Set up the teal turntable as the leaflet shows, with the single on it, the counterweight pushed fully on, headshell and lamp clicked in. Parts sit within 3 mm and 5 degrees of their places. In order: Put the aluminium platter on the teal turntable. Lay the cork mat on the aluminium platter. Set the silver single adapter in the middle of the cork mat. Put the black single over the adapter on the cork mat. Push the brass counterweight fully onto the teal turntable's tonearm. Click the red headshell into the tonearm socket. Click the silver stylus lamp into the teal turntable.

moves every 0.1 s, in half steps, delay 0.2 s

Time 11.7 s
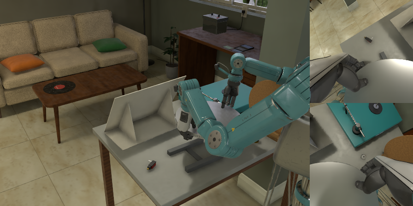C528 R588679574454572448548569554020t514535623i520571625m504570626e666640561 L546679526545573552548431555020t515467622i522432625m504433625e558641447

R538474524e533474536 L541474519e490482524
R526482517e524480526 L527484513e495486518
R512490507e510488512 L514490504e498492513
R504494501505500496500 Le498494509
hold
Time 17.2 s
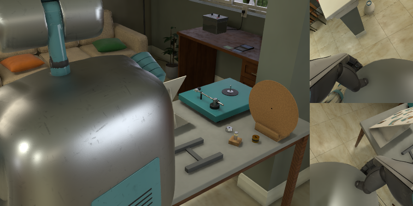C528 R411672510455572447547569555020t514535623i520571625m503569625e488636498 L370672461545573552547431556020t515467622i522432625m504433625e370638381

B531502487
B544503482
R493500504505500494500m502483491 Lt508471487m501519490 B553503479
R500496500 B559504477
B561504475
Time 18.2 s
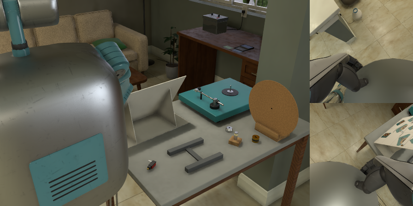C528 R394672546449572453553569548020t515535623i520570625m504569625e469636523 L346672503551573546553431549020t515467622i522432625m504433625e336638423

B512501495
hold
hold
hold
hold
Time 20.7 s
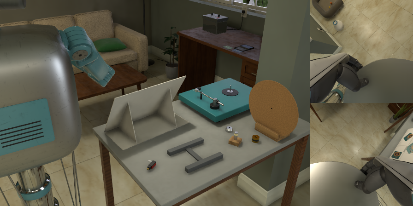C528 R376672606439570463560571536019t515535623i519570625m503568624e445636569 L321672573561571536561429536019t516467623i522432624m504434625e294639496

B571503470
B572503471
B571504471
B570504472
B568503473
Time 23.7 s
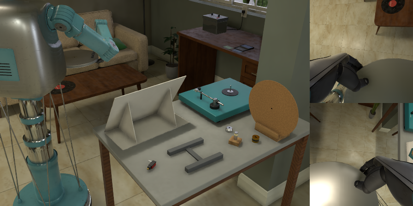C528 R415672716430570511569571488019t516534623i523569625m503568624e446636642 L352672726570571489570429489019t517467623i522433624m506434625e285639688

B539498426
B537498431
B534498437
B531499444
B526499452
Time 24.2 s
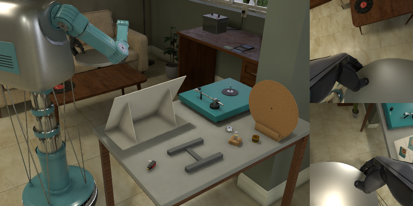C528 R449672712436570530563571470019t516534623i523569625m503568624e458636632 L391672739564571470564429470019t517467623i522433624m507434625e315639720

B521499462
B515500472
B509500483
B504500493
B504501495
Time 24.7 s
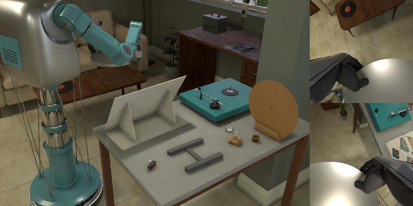C528 R467672706441570540558571460019t516535623i523569625m503568624e462636627 L413672741558571460559429461019t517467623i522433624m507434625e333639733

B509502490
B517503483
B525503476
B531504469
B537505463
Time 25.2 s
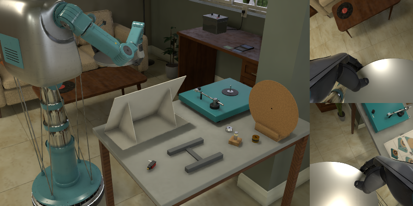C528 R470672705442570542557571459019t516534623i523569625m503568624e464636627 L418672743557571458557429459019t517467623i522433624m507434625e337639737

B543505457
B548505452
B553506447
Rt504528488i497475492m501482490 B557506442
B561506438
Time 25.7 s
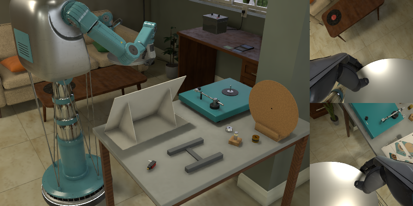C528 R492672706450570551549571450019t516534623i523569625m503568624e474636630 L448672752549571449549429450019t517467623i522433624m507434625e371639762

B564507435
B567507433
B569506431
B570506429
B571507428
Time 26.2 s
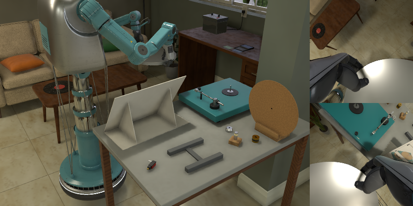C528 R524672699464570562535571439019t515534623i519569625m503568624e488636630 L492672755535571439536429439019t517467623i522433624m507434624e421639784

B571507428
B570507429
B569506431
B567506433
B564506435
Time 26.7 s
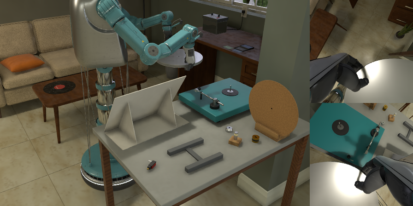C528 R556672683482570569517571432019t515534623i519569625m503568624e503636626 L540672745517571431518429432019t517467623i522433624m507434624e480639792

B561506438
B557506442
B553506447
B548506451
B543506457
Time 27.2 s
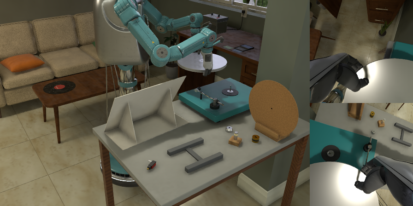C528 R578672664498570571502571430019t515534623i519569625m503568624e512636621 L576672728502571429502429429019t517467623i522433624m507434624e521639789

B537505463
B530504469
B524503475
B518502482
B511502489
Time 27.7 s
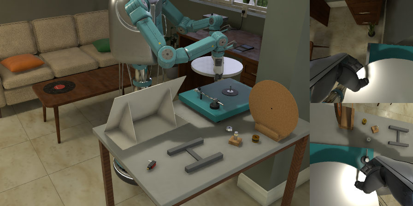C528 R591672648509570571491571430019t515534623i519569625m503568624e519636616 L599672712491571430491429430019t517467623i522433624m507434624e554639780

hold
hold
hold
hold
hold
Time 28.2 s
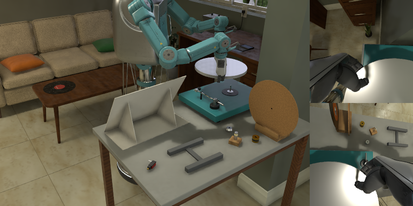C528 R593672644511570570489571431019t515534623i519569625m503568624e520636615 L604672707488571430489429430019t517467623i522433624m507434624e562639777

hold
hold
hold
hold
R506504498500500500500 L507506502500500500500
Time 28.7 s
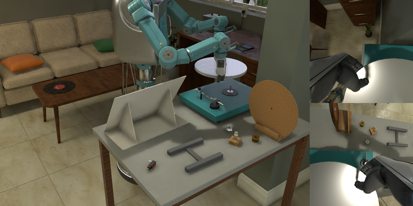C528 R593672644512570570489571431019t515534623i519569625m503568624e520636615 L603672707488571430489429430019t517467623i522433624m507434624e562639777

R515516500498500501500 L515520502498500501500
R527532500t504528487i501476491 L526538503
R538542501490500501500 L538552501502500499500
R544552502490500501500 L544562500501498498500
R548554501490498501500 L546566501501498498500
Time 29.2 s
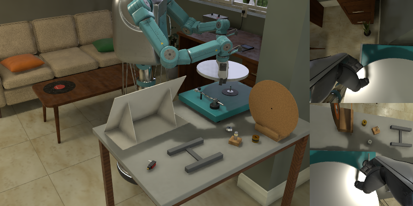C528 R599679644512569571488572432018t516534623i521567625m503567624e524636618 L609680707487568427489426433019t517468623i522434624m507435624e562639776

R546552501490498501500 L544564502502500499500
R544548500488500501500 L542558500502500499500
R534536501 L532542501501498498500
R523522500 L521526500
R510508499491500498500 L511510501
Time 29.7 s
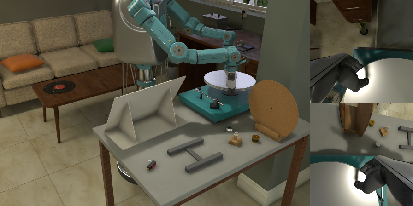C528 R610693644510572569487569429018t516534623i521567624m503567624e535633627 L620697707487564425490423436018t517468623i522434624m507435624e564637769

Rt502528488i499478492 L502500499
hold
hold
R498500501496498501500 L500496500508500500500
R498506501498498501500 L500494500510500499500
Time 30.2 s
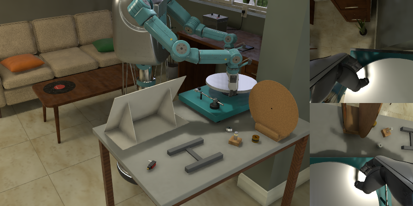C528 R611694644511573568488569428018t515534623i521567624m503567624e536632629 L621698707488564424490423437019t517468623i522434624m507435624e564636768

R499510498499500498500 L498494501512500497500
R498516499501500498500 L498496501513498496500i498522492m498518489
R498518499 L498502501
R498518499498498501500 L500508500510500499500
R500518500 L500512500
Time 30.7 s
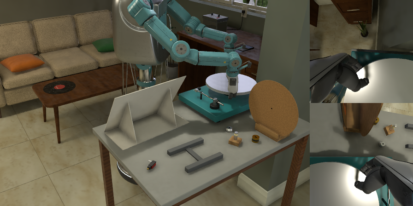C528 R611698644512569572489573432018t515534623i521567624m503567624e536633629 L621699707489568428489427433018t516468623i521434624m504435624e564636767

R500516500 L498514501
R498518501 L496518501
R498514501 L496514501
R498510501 L498510501
R498506501 L498504501
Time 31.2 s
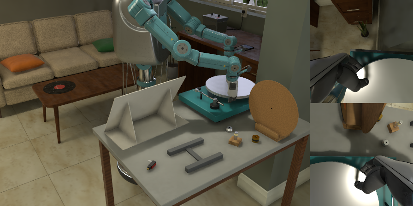C528 R611703643512568572489573433018t516534623i521567624m503567624e537632631 L621703707488569428489427432018t516468623i521434624m504435624e564635764

L498500501
hold
hold
R499500502t502522492i499483495m501487494 L496500499t504478492i499516495m501514493
Rt500508498i500494499m501495498 Lt501492498i500506499m500505498
Rt500499500i501500500m500501500 Lt500501500i500499500m500499500
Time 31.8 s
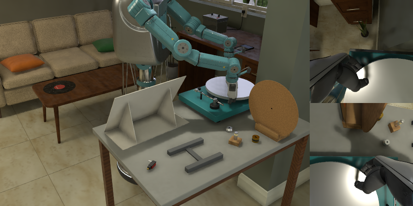C528 R611705643512568572489573433018t515534623i521567624m503567624e538632632 L621705707488569428489427432018t516468623i521434624m504435624e564635763

Rt500498500i500500499 Lt500502500
Rt499497500i500499499m499501499 Lt500502500i500501499m500499499
R498496499t499497500i499499499m500501499 Lt500503500i500501499m500500499
Rt500492501i499502500m500504500 Lt500508501i500498500m500496500
Rt500487501i499506500m501508500 Lt499512501i500493500m500492500
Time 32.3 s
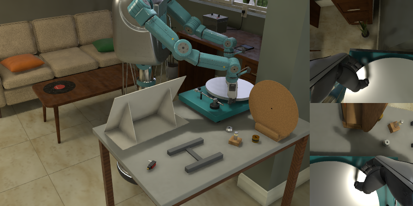C528 R611705644511569571489572431026t516532623i522573625m503572624e538632633 L621705707488570429489428431025t516470623i521428625m504430625e564635762

Ri500505500m501508500 Lt499510501i500493500m500492500
Rt500493500i500502500m501506500 Li499496500m501495500
L501496504m501498499
R499498496494500502500t500498500 L501498504506500498500t500501500i499502500m501500499
R499500496490500501500i500497500 L501500504510500497500i500503500
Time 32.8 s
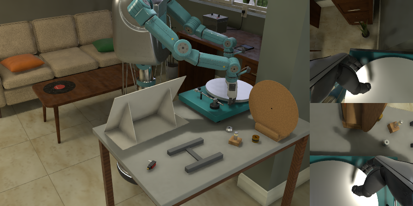C528 R611705644511570571489572431048t515519624i521584625m504582625e538632633 L621705707488570430489429431048t515481624i521417625m504420626e564635762

R498500494488500501500i500496500m501500500 L501500504512500497500i500504500m500503499
R496502495488500501500i500495500m500498500 L500500508512500499500i500504500
R498502494i500496500m500497500 L500502508m500504500
R497502490496500501500i500499500m499495500 L500500508
R497498488m500495500 L501496510502500499500m500503501
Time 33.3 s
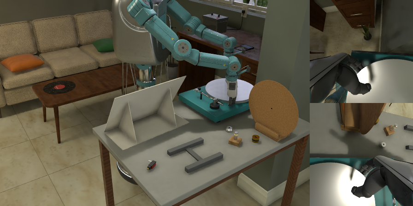C528 R611705642511576564489565425049t515517624i521580625m505583625e538633633 L621705708490576436488435425047t515482624i521419625m504420624e565634761

R497492488498500501500i500499500m500496500 L501488512504500499500
R497476490494500502500i500498500 L501470512508500498500i500502500
R498458492492500502500i500497500 L501454510510500499500i500503500
R498438492488496501500 L501438516510504497500e511492532
R495422491485492498500 L498430530508512493500
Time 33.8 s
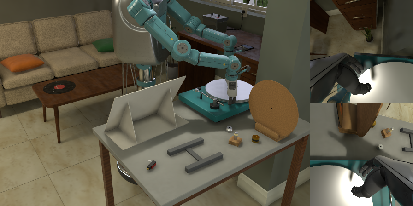C528 R610702639510578561488562423045t515517624i521578625m504577625e536633630 L622701711491579439487438422044t515482624i521422625m504424625e565634764

R489404491482480495500e480488452 L493436556501528489500
R478394490480466489500e474484441 L489448582492544486500
R469388486477450484500 L486458604485556484500
R464386485476440482500 L484464615482562482500
R462388484477436480500 L483466620480566481500
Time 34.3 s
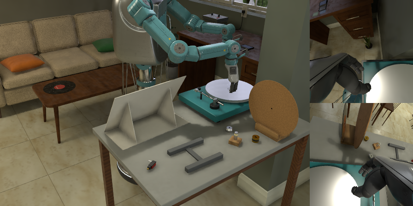C528 R607679636505587549506549413044t515517624i521577625m504577625e530630617 L620685725485580442463441428043t515482624i521424625m504424625e564635789

R460390485477434480500 L483466622480566481500
R458396485475432480500 L485466621480566481500
R460402485475432478500e452450435 L485466619480566481500
R460408483475432478500 L485466613480564481500
R458414483475432480500 L486468604480558483500
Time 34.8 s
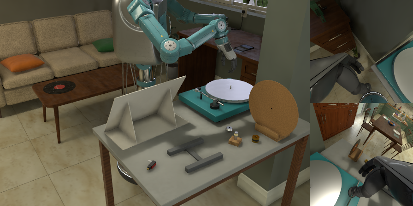C528 R596650631500596529563522425044t515517624i521577625m504577625e518620600 L615676757464575444422443474043t515482624i521424625m504424625e551627822

R458420483477432480500 L490476580486544487500
R460426483477434478500 L492486552491530490500
R460436483477436480500 L495494524496516495500
R463444486478442481500 L498498507
R472458489485454486500
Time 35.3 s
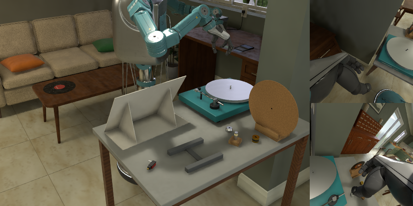C528 R587631627508599510595496468044t515517624i521577625m504577625e504609588 L612670778453574451413453513043t515482624i521424625m504424625e545621831

R483474492491470490500
R492488494496486495500
hold
R500500500500500500500 L500500500
R500500500
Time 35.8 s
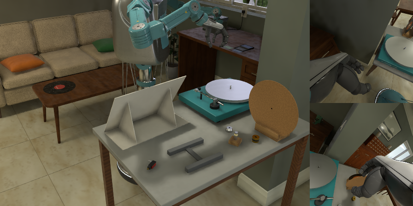C528 R580621624518598501598482505044t515517624i521577625m504577625e489598583 L611670779452574452413453515043t515482624i521424625m504424625e545620831

hold
B500500495
B500499486
B499498476
B499498467
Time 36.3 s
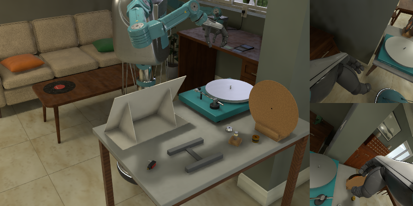C528 R579621623517598501598483504044t515517624i521577625m504577625e489598583 L612670777452574453413453516043t515482624i521424625m504424625e546620831

B499498458
B499497450
B499496443
B499496437
B498496431
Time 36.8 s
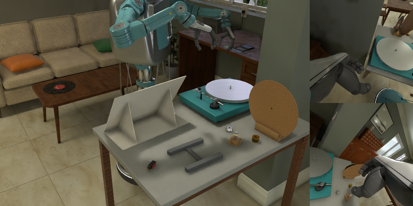C528 R563621609517598498598482489044t515517624i521577625m504577625e469598583 L619670757445574461417453529043t515482624i521424625m504424625e560620821

B498495426
B498495423
B498495421
B498495420
B498495421
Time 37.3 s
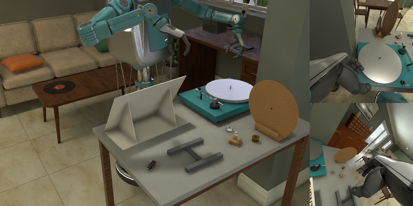C528 R524621589516598493590482459044t515517624i521577625m504577625e424598594 L622670712436574479429453553043t515482624i521424625m504424625e587620789

B498496423
B498496426
B498496430
B499496435
B499496441
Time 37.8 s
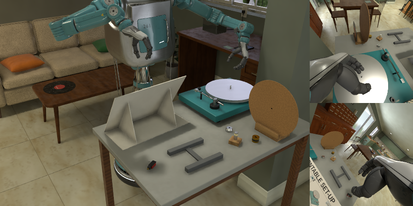C528 R488621582514598489576482437044t515517624i521577625m504577625e396598611 L615670676432574497446453570043t515482624i521424625m504424625e600620762

B499496448
B499497456
R500500500 B499498464
B499499473
B500499483
